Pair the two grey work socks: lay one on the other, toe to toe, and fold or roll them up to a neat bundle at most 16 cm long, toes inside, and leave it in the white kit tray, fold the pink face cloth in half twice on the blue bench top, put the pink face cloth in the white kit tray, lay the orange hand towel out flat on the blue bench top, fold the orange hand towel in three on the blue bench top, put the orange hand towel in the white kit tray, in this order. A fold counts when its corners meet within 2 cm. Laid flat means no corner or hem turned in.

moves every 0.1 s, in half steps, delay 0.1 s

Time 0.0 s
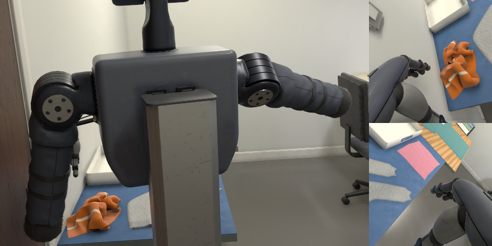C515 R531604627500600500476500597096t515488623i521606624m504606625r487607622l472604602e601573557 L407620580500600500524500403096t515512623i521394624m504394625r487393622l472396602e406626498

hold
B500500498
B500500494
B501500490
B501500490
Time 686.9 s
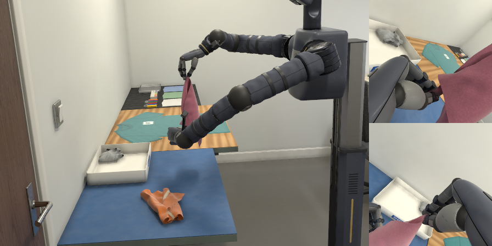C515 R497580739475597498404475490000t514539626i520550625m504548625r487547622l472548609e559553818 L492639729544520587589499455000t514461625i520450626m504452626r487453622l472451610e546586641

hold
hold
Lt503479492
hold
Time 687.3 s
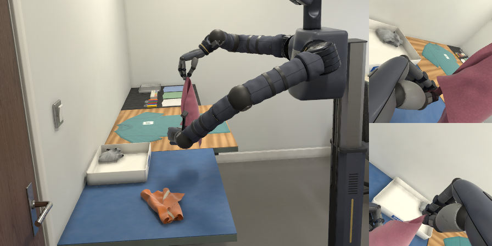C515 R497580739475597498404475490000t514539626i520550625m504548625r487547622l472548609e559553818 L492639729544520587589499455000t514460625i520450626m504452626r487453622l472451610e546586641

hold
hold
hold
hold
hold
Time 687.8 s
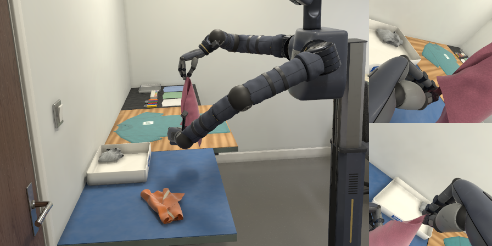C515 R497580739475597498404475490000t514539626i520550625m504548625r487547622l472548609e559553818 L492639729544520587589499455000t514460625i520450626m504452626r487453622l472451610e546586641

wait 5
R501504505499494502500 L503492495495494504500
R503510511500488500500 L506484490489488507500
R505516515500484500500 L509474484485484510500
R504518516500480500500 L512468479480480511500
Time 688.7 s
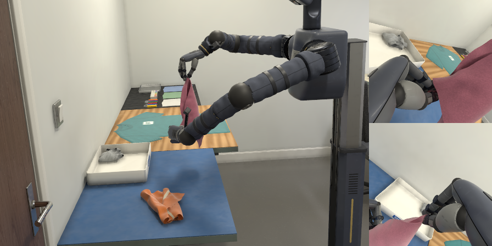C515 R497582741475597496405474483000t514539626i520550625m504548625r487547622l472548609e562555822 L492636727536529589593501462000t514460625i520450626m504452626r487453622l472451610e546581631

R505520519501478498500 L513464478476478514500
R504522521499478497500 L515464479474480513500
R504524521498478499500 L515464479472482512500
R503524523500478500500 L514466480472484512500
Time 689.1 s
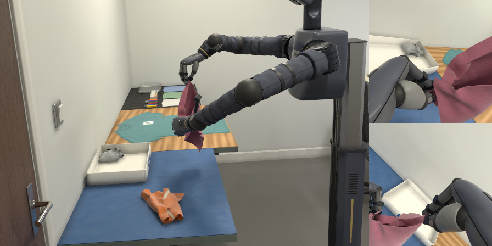C515 R498587745477597492409476467000t514539626i520550625m504548625r487547622l472548609e569558829 L495629722518548586597504477000t514460625i520450626m504452626r487453622l472451610e551576615

R505522524501476498500 L514466480470486512500
R506522522501476498500 L513466482468488511500
R504522521500478500500 L511466481468488511500e506478482
R504524521500478500500 L511468481469490510500
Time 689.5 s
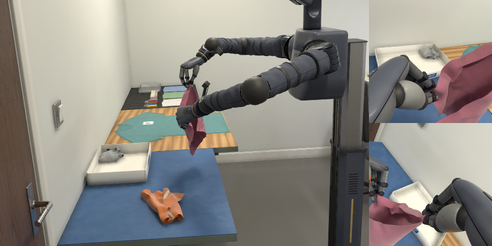C515 R499592750479597489416476451000t513539626i520550625m504548625r487547622l472548609e575560833 L497622717505568573599508486000t514460625i520450626m504452626r487453622l472451610e554573609

R505524519499478497500 L512466484469490510500
R502522520501480498500 L512468484466490510500
R503520518501480498500 L510468483466492510500m501506497
R504518516501482498500 L512470484467494509500
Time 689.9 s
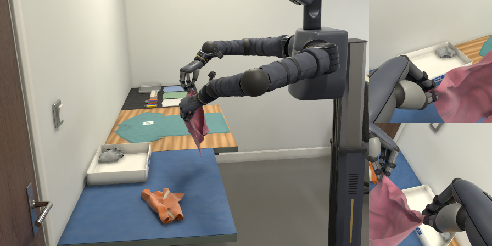C515 R500597754483597486425478438000t513539625i520550625m504548625r487547622l472548609e579561836 L499615712494584554599513490000t514460625i520449626m504452626r487453622l472451610e553564609

R503516515501484498500 L511470485467494509500e483444520
R502514513500486500500e505504503 L511470485465494508500e483444525
R503512511500488500500e507498504 L509470484465492508500e486450529
R503510511500490500500 L511472485465492508500
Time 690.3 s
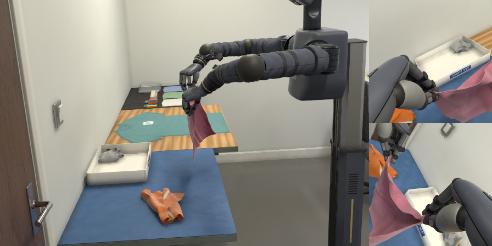C515 R501601757485598485432478430000t513540625i520550625m504548625r487547622l472548609e581562837 L501609708486594530598517492000t514460625i520450626m504453626r487453622l472451610e550553613

R502508508500490500500 L511470485465494508500
R501506505500492500500 L510474487467494509500
R502506504501494498500 L508480491474494505500
R501504503501496498500 L507484492482496503500
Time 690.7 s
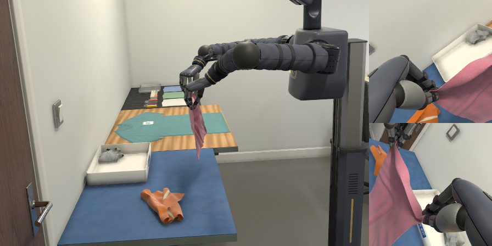C515 R501602758486598484436479426000t513540625i520550625m504548625r487547622l472548609e582562837 L503604704480598507598521492000t514460625i520449626m504453626r487453622l472451610e547544620

R499502502 L503490495489498503500
R500500500
hold
hold
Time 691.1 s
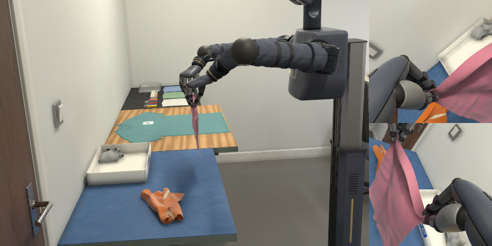C515 R501602758486598484437479426000t513540625i520550625m504548625r487547622l472548609e582563837 L503602703479598502597522492000t514460625i520449626m504453626r487453622l472451610e547543622

hold
hold
L500500500
hold
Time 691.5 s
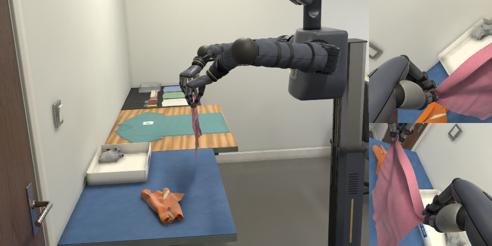C515 R501602758486598484437479426000t513540625i520550625m504548625r487547622l472548609e582563837 L503603703479598502597522492000t514460625i520449626m504453626r487453622l472451610e547543622

hold
hold
hold
hold
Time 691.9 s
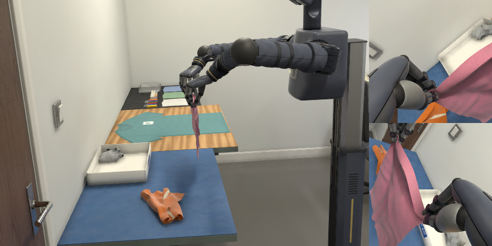C515 R501602758486598484437479426000t513540625i520550625m504548625r487547622l472548609e582563837 L503603703479598502597522492000t514460625i520449626m504453626r487453622l472451610e547543622

hold
hold
hold
hold
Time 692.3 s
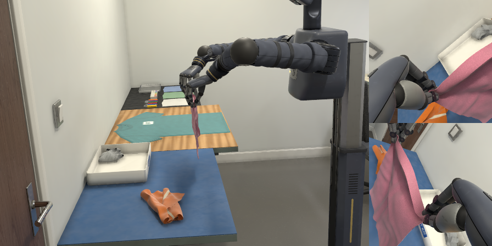C515 R501602758486598484437479426000t513540625i520550625m504548625r487547622l472548609e582563837 L503603703479598502597522492000t514460625i520449626m504453626r487453622l472451610e547543622

hold
hold
hold
hold
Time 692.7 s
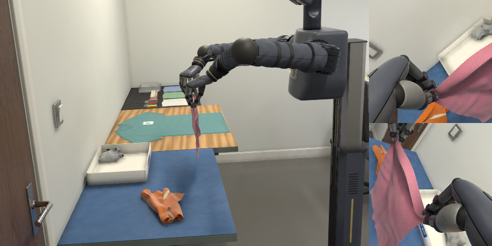C515 R501602758486598484437479426000t513540625i520550625m504548625r487547622l472548609e582563837 L503603703479598502597522492000t514460625i520449626m504453626r487453622l472451610e547543622

hold
hold
hold
R518514501504500498500 L517514498499500495500
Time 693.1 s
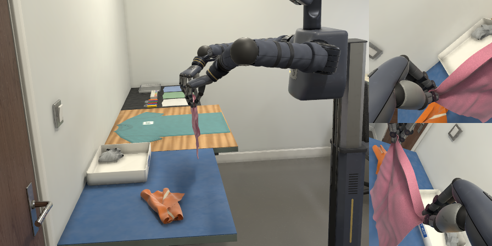C515 R501602758486598484437479426000t513540625i520550625m504548625r487547622l472548609e582563837 L503603703479598502597522492000t514460625i520449626m504453626r487453622l472451610e547543622

R536528502509500493500 L533528499500500488500e499504502
R544536505511500493500 L543536497499500486500
R548540505512500491500 L544538496497498485500
R546544504512500488500 L542544495497500485500
